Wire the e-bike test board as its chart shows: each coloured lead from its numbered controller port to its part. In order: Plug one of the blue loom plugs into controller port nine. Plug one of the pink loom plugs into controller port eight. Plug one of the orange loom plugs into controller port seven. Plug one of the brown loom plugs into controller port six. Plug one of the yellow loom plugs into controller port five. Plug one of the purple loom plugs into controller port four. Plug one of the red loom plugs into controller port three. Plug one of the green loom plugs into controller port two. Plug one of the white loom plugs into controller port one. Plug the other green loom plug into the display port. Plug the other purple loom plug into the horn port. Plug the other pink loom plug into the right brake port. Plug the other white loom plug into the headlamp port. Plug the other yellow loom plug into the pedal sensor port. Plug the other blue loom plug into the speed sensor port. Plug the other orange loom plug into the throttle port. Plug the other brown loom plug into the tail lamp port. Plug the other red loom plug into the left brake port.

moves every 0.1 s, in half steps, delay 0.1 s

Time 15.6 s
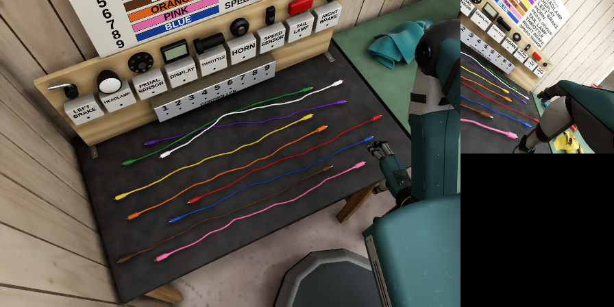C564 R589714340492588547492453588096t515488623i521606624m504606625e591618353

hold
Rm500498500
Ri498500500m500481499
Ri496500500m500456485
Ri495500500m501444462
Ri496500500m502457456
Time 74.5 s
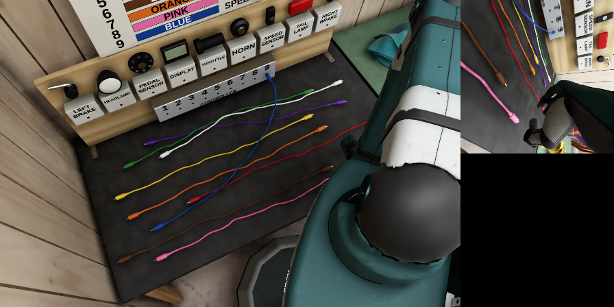C564 R588732357553584510477503597015t517526606i517568607m507544574e584603356

R513538493
R504522500
R500508500500500500500
R500500500
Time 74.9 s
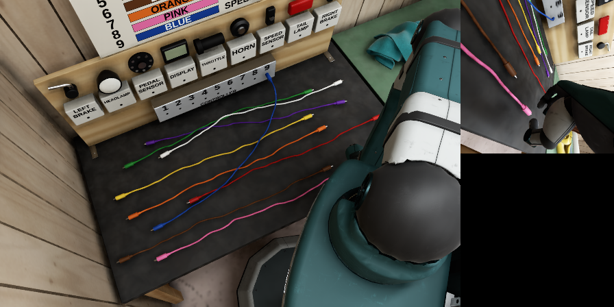C564 R592740354552585509485499599015t517526606i517568607m507544574e587612353

hold
hold
hold
R499514510496496500500
R499526518494494500500
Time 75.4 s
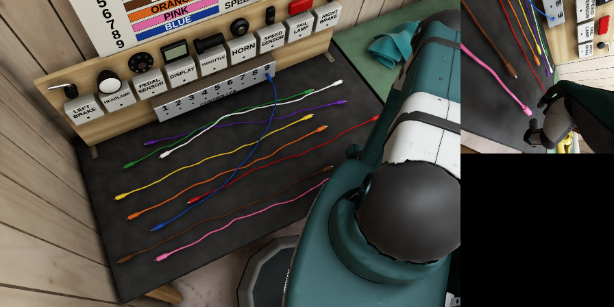C564 R592740355552585509485499599015t517526606i517568607m507544574e587612353

R499532516494494500500
R499530510496496500500
R498526506
R498520502
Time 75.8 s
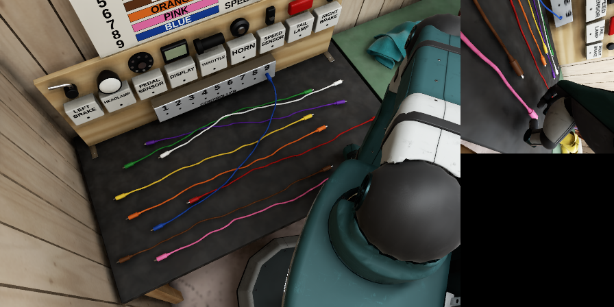C564 R592746357553585508481503598015t517526606i517568607m507544574e586616353

hold
hold
Rt500505500i500496501
hold
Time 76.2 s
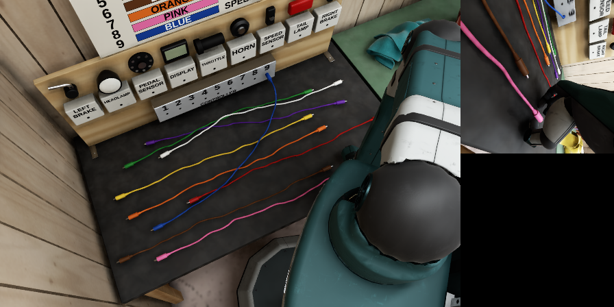C564 R591748358552585508481502598015t517526606i517568607m507544574e585618353

hold
Ri501495501
hold
Rt501501500i501495500
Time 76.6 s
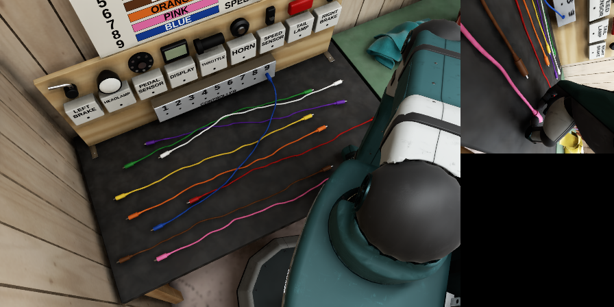C564 R591748358552585508481502598008t517531607i518565607m507544574e585618353

Rt500502500i500495500
Rt500502500i500495500
Rt500503500i500496501
R500504498t500503500i500496501
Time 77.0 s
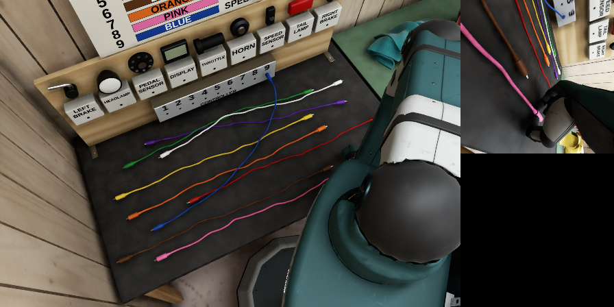C564 R591748358552585508481502598004t517533607i518559607m507544574e585618353

Rt501502498i501498499
Rt501509495i502491495m500500498
Rt502515490i503485490m500500497
Rt502517490i503484489m500500497
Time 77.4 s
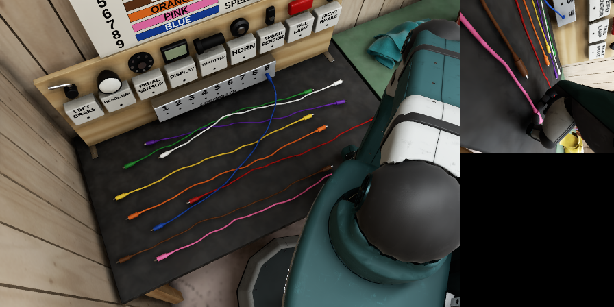C564 R591748358552585508481502598001t518535606i519558607m507544573e585618353

Rt502518490i503482489m500500497
R500502496m500500497
R500498496m500500497
R500490496m500500497
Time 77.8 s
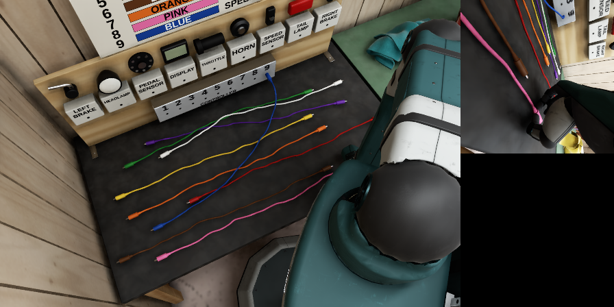C564 R591748358552585508481502598001t518535606i519558607m507544569e585617353

R500482498
R500472500t501514492i502485491m500500497
R500466500t501510494i502489493m500500497
R500476500t500507496i501491495m500500497
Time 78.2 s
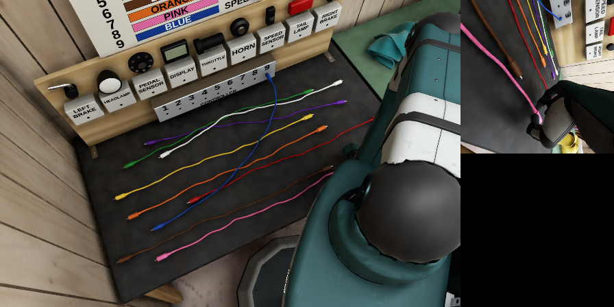C564 R591745358552585508481503598001t518535606i519558608m507544567e585614354

Rm500501497
hold
hold
hold
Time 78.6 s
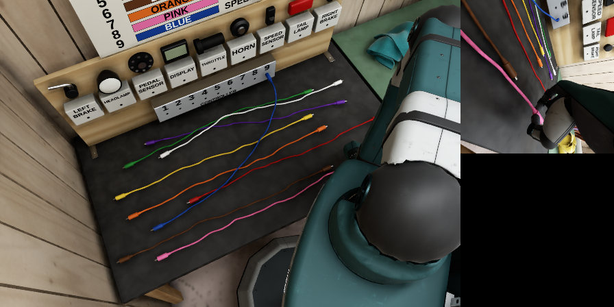C564 R591742358552585508481503598001t517535606i519557608m507545563e586611354

R489486509496490498500
R474472520490480495500
R464462529489474493500
R457458533487470491500
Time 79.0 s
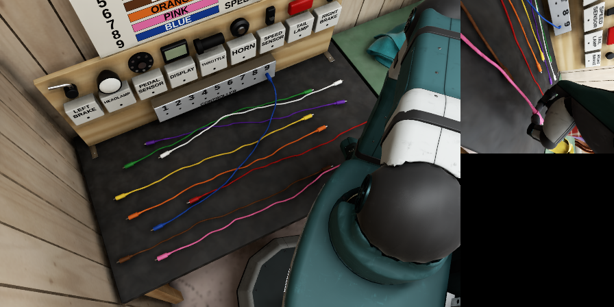C564 R588738360554584509473507596001t517535606i519557608m507545562e583607356

R455458535487466491500
R453464536485466491500
R453470534485466491500
R453472536487466489500t502508496i502491494
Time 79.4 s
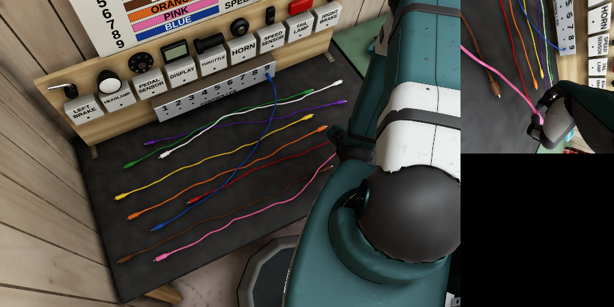C564 R579730368557581514452519585001t517535606i519557608m507545562e573595360

R453476536487466489500t502507497i501492495
R451480536487468491500
R451482538487468491500
R451486538487466489500
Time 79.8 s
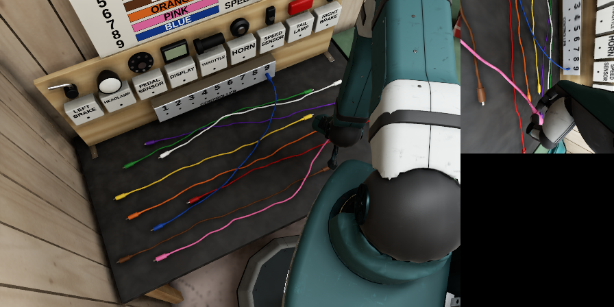C564 R570725376559578520435531569001t519534606i519557607m507545562e563586361

R451490536487466489500
R449494536489466489500
R449496538489466489500
R447496540489466489500t500509496i502491494
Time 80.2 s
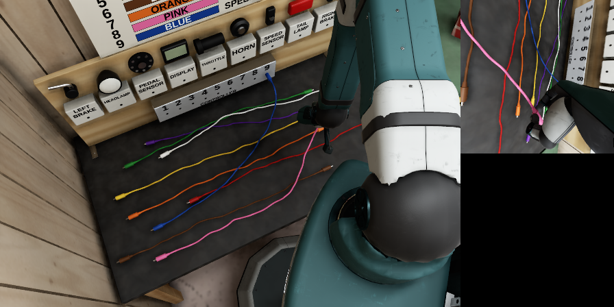C564 R561723383559576527424541551001t519534606i519557607m507545562e553581361

R447496540489468489500t500511495i502490493
R447496540489466489500t501513494i503488492
R447496540489466489500t501514493i503486491
R447496540489466489500t501516491i504485489
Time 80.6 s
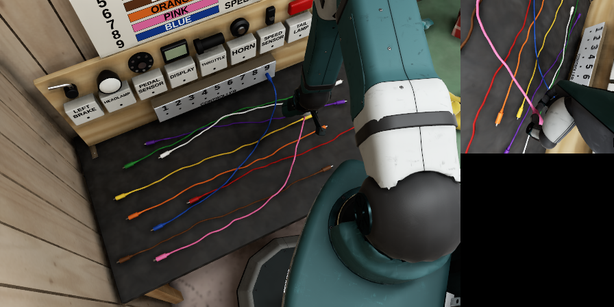C564 R551722391558573535418551528001t519535606i518557607m507545562e545579361

R447496540489468489500t501518490i504483488
R445496540489466489500
R444496542489466489500t501519489i504482487
R444498542489466489500
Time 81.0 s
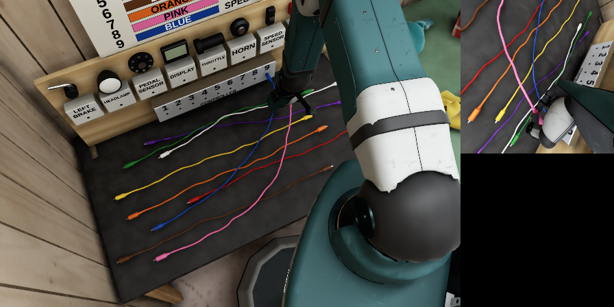C564 R539721401553572544420560500001t519535606i519557607m507545562e537579360

R444500542489466489500
R444506544489468491500
R448518548491472491500
R452532550491476493500
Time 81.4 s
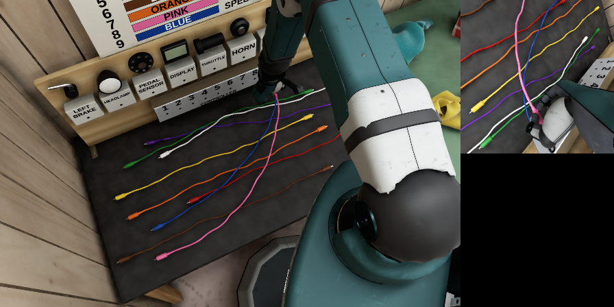C564 R527722411547572550427564476000t519535606i519557607m507545562e531583359

R462538547494484496500
R471538542
R481532533
R488524523
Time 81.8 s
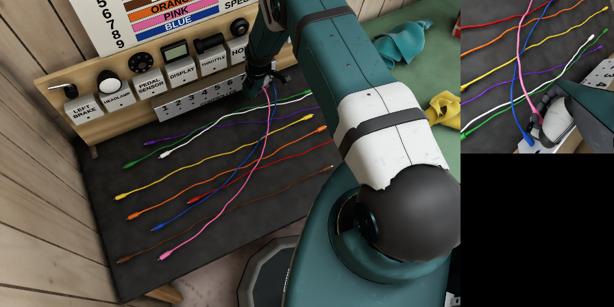C564 R521729420544573552431565467000t519535606i519557607m507545562e527596360

R493514511t500517490i504483488
R496504504t499513493i503486491m500501499
Rt498508496i502490494
hold
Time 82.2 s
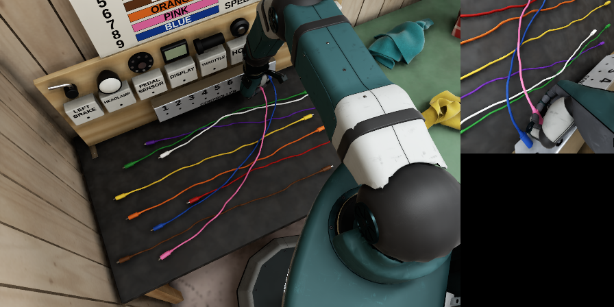C564 R519732423544573552431565467001t519535606i519557607m507545562e527602360

hold
Ri502490494m500500501
R500500500500498500500
R498498504494492498500
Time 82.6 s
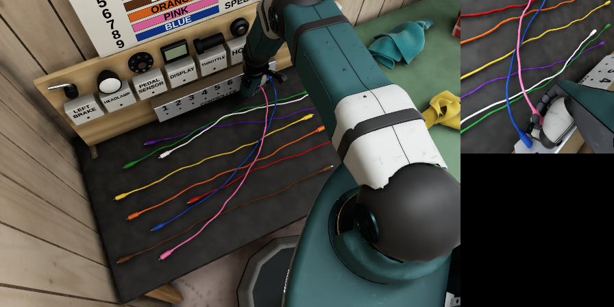C564 R519732423544573552431565468001t518535606i519557608m507546562e527601360

R496496506490488495500
R493498507492490495500
R495502510
R495506508
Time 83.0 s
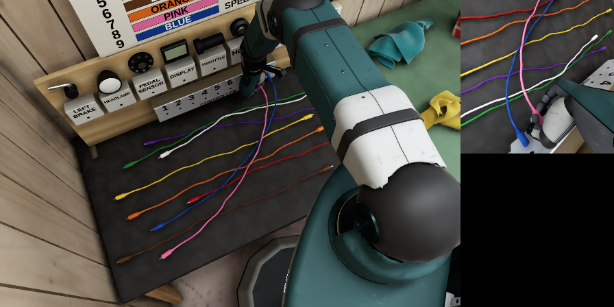C564 R518732424543574552435565460001t518535606i518557608m507546562e527603360

R498508506
R498508504
R498506504
R498504504
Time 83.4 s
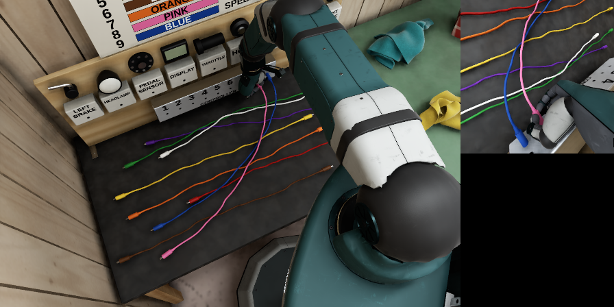C564 R517734425543574551435565460001t518535606i519557608m507546562e527606360

R498500506502502500500t500510496i503489493
R495496508504504502500t500512494i503487491
R495494508504506502500t500514493i501486490
R498496504504504502500t501510495i496489493
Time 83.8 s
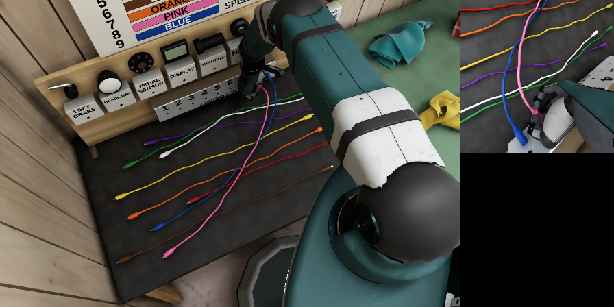C564 R517734426543574552434565462000t516536606i523556608m507546562e527606359

Rt503508497i500488492
Rt504510496i501486490
Rt503512495i500485489
Rt504514493i503483487
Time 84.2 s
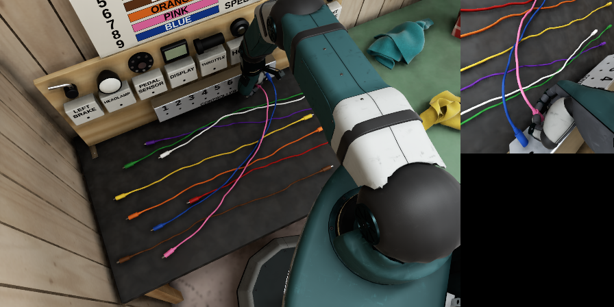C564 R517733425543574552433565464000t516536605i519557608m507546562e527606359

Rt504516492i504481486
Rt504517492i504481485
hold
hold
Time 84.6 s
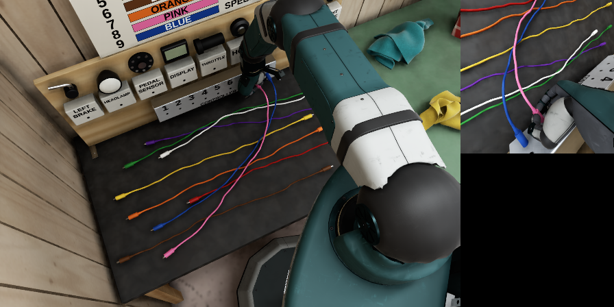C564 R517733425543574552433565463000t517536605i519557608m507546562e526606359

hold
R500496504
R502496498
R504496494500502500500
R505498488t502515492i504482486
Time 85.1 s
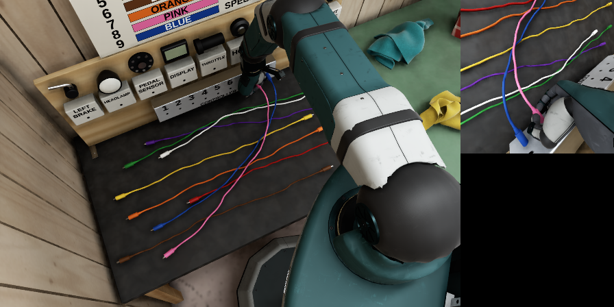C564 R517733425543573552433565464000t517536606i519557608m507546562e527605360

Rt501511495i503485489m500500499
Rt501506498i503489492
hold
hold
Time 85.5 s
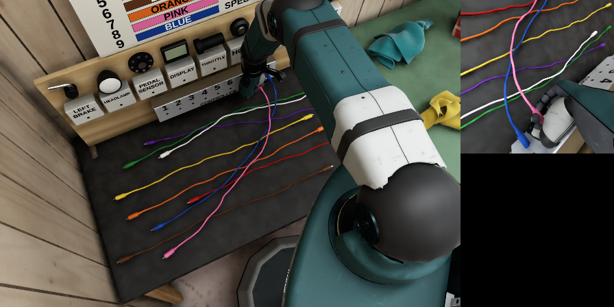C564 R518733424543574552433565464000t518536606i519557608m507546562e527603360

Ri502490493m500500501
hold
hold
R500500500498498500500
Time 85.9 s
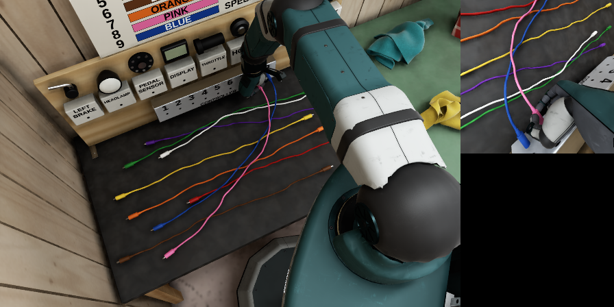C564 R518733424543574552433565464001t519535607i519556608m507546562e527604360

R502502500494494498500
R506502502492490495500
R506500502490488495500
R506500504490488495500
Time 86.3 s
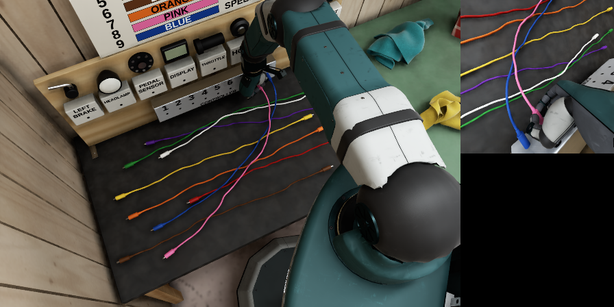C564 R518733424543574551435565460001t519535607i519556608m507546563e527605360

R502502506494492498500
R497504508
R496508506
R496510506
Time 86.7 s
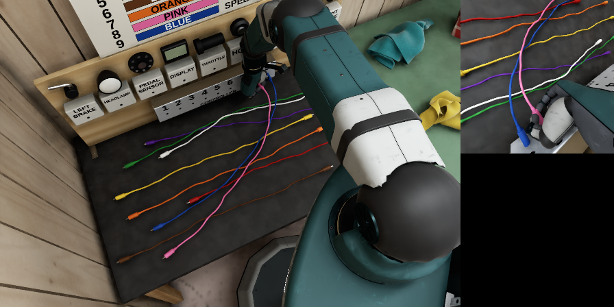C564 R519734425541576550439564453001t519535607i519556608m507546563e527608360

R498508506500500500500
R498506504
R496500504504504502500
R494494506506508502500t499510496i503488492
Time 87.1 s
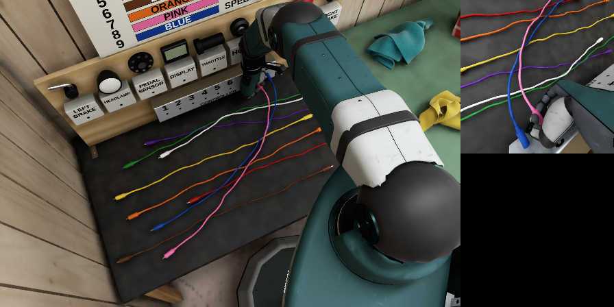C564 R518735426542576550439564453001t519535607i519556607m507546563e527611359

R493490507508510505500t499512495i503487491
R493488507510510505500t499514494i503485490
R493488509508510505500t500516492i504483487
Rt500518490i504481485
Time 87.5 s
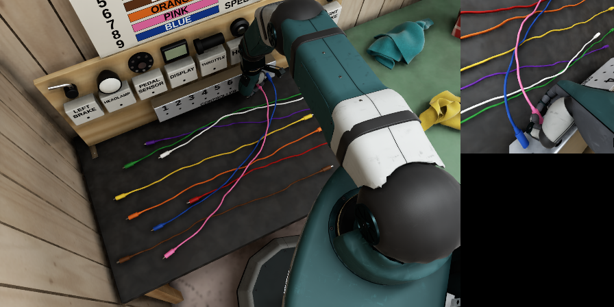C564 R517734426543575551435565460001t519535606i519557608m507546563e527608359

R495494510t501517491i504481485
hold
hold
R498496504
